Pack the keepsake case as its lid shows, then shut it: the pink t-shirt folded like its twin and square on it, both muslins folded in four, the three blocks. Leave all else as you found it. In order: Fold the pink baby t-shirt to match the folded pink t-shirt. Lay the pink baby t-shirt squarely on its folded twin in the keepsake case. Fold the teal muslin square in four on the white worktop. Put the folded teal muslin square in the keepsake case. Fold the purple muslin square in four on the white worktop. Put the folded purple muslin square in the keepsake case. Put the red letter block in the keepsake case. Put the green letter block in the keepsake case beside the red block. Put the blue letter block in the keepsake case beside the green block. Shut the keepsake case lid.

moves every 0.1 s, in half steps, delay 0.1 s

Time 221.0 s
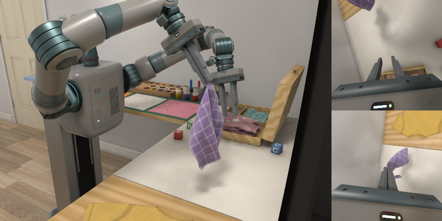C520 R531552457549582470430557543002e432522429 L562600512509593465427530561034e551536621

hold
hold
hold
hold
hold
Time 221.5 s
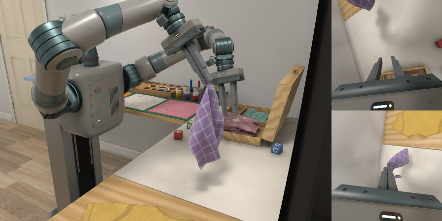C520 R531552457549582470430557543002e432522429 L562600512509593465427530561034e551536621

hold
hold
hold
hold
hold
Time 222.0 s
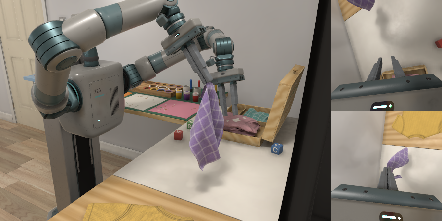C520 R531552457549582470430557543002e432522430 L562600512509593465427530561034e551536621

hold
hold
hold
hold
hold
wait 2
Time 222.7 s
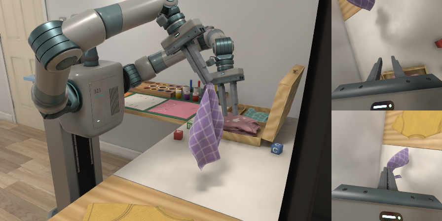C520 R531552457549582470430557543002e432522429 L562600512509593465427530561034e551536621

hold
hold
R500500500502508501500 L483482500489492494500
R503502500502516504500 L467466498477484490500
R504504501504522505500 L455454496468480486500
R505502504505526506500 L454452495465478484500
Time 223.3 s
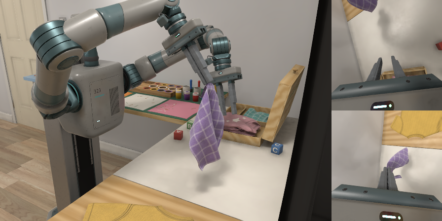C520 R531553456546583469432556548002e434521432 L559597512514590458425537554034e549534626

R506504502505526506500 L454454491465478484500
R506504499505526506500 L455454486466480485500
R504504501504526505500 L457454480466480485500
R503504500504526505500 L460456477465480486503e487480500
R502502501505522504500 L461456476464482491500
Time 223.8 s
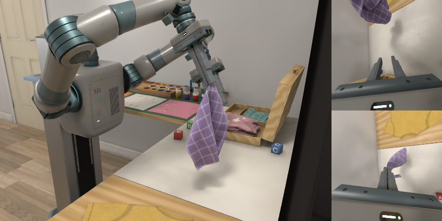C520 R533554457535587464440550562002e441519438 L550587509533574441424558529034e545529632

R503502500505520504500 L465458474464486498500
R503502500505518504500e518494519 L466458469464488501500
R504504501503516502500 L467460468463490502500
R502502501503516502500 L465460466464490501500
R502502501504516501500 L465462464463492502503
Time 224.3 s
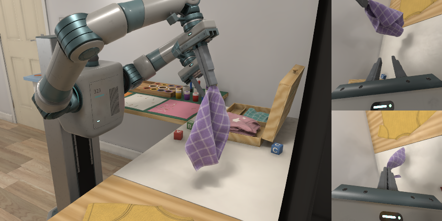C520 R534555457527589462448546572002e445517442 L543579503541555427423564504037e546530629

R502500501504518501500 L464462461465490504500e515516456
R502502501503516502500e514492521 L464464458465490504500e517516448
R502502501503516502500 L464462455463490502500e515514436
R500500500503516502500 L464464455464490501500
R500500500506516502500e516496519 L463464452464490501500
